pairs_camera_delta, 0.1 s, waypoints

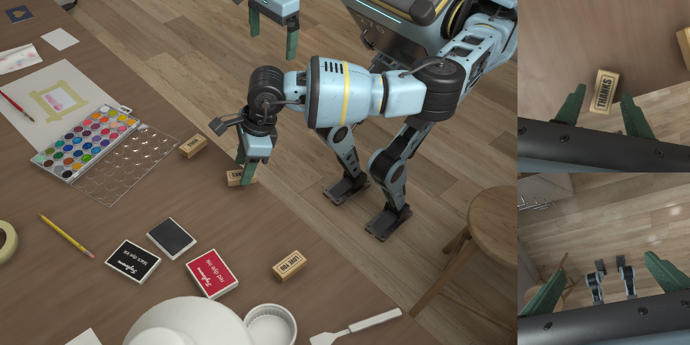R 30 -290 1131, 0 68 73, -65 -56 52, 110. L -33 -7 1071, -23 69 69, -19 -73 66, 50. Camera 820, 0 -68 -73

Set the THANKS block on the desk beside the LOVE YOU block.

R: position x=+0 y=+0 z=+0 | L: position x=-3 y=+11 z=+11 rotation rx=-0.1 ry=+0.6 rz=+0.7
